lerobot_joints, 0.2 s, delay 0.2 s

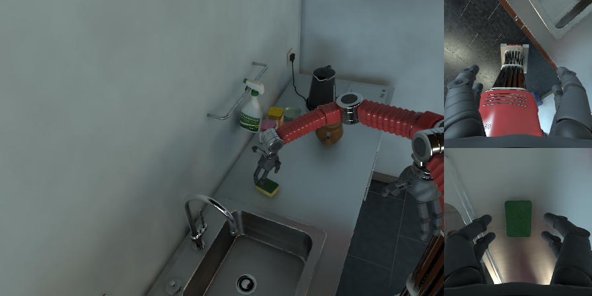R joints 70 70 -80 72 -103 74 -28, 509 -618 999, 9 -15 -99, -85 -53 0, 88, tips 18 -52 147, 18 52 146, -18 52 147, -18 -52 147. L joints 111 7 -70 100 -65 107 11, 322 -54 1346, 0 0 -100, 0 -100 0, 126, tips 18 74 147, 18 -74 147, -18 -74 147, -18 74 147. Torso joints 574. Camera 860 346 2111, -13 -73 -67, -95 28 -12
{"right_j1.pos": 70.3, "right_j2.pos": 70.0, "right_j3.pos": -79.9, "right_j4.pos": 72.4, "right_j5.pos": -102.8, "right_j6.pos": 74.5, "right_j7.pos": -27.6, "right_grip.pos": 70, "right_thumb_x.pos": 18.1, "right_thumb_y.pos": -52.1, "right_thumb_z.pos": 146.6, "right_index_x.pos": 18.4, "right_index_y.pos": 51.6, "right_index_z.pos": 146.5, "right_middle_x.pos": -18.4, "right_middle_y.pos": 51.7, "right_middle_z.pos": 146.6, "right_ring_x.pos": -18.4, "right_ring_y.pos": -51.6, "right_ring_z.pos": 146.8, "left_j1.pos": 111.1, "left_j2.pos": 6.8, "left_j3.pos": -70.3, "left_j4.pos": 100.2, "left_j5.pos": -65.0, "left_j6.pos": 106.6, "left_j7.pos": 10.8, "left_grip.pos": 100, "left_thumb_x.pos": 18.4, "left_thumb_y.pos": 74.0, "left_thumb_z.pos": 146.6, "left_index_x.pos": 18.4, "left_index_y.pos": -74.1, "left_index_z.pos": 146.5, "left_middle_x.pos": -18.4, "left_middle_y.pos": -74.1, "left_middle_z.pos": 146.5, "left_ring_x.pos": -18.4, "left_ring_y.pos": 74.1, "left_ring_z.pos": 146.5, "t1.pos": 574.2}

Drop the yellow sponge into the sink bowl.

{"right_j1.pos": 65.9, "right_j2.pos": 67.6, "right_j3.pos": -80.8, "right_j4.pos": 68.7, "right_j5.pos": -102.9, "right_j6.pos": 69.0, "right_j7.pos": -27.4, "right_grip.pos": 60, "right_thumb_x.pos": 18.1, "right_thumb_y.pos": -44.8, "right_thumb_z.pos": 146.6, "right_index_x.pos": 18.4, "right_index_y.pos": 45.1, "right_index_z.pos": 146.5, "right_middle_x.pos": -18.4, "right_middle_y.pos": 45.2, "right_middle_z.pos": 146.6, "right_ring_x.pos": -18.4, "right_ring_y.pos": -45.2, "right_ring_z.pos": 146.8, "left_j1.pos": 111.1, "left_j2.pos": 6.8, "left_j3.pos": -70.3, "left_j4.pos": 100.2, "left_j5.pos": -64.9, "left_j6.pos": 106.6, "left_j7.pos": 10.9, "left_grip.pos": 100, "left_thumb_x.pos": 18.4, "left_thumb_y.pos": 74.0, "left_thumb_z.pos": 146.6, "left_index_x.pos": 18.4, "left_index_y.pos": -74.1, "left_index_z.pos": 146.5, "left_middle_x.pos": -18.4, "left_middle_y.pos": -74.1, "left_middle_z.pos": 146.5, "left_ring_x.pos": -18.4, "left_ring_y.pos": 74.1, "left_ring_z.pos": 146.5, "t1.pos": 574.1}
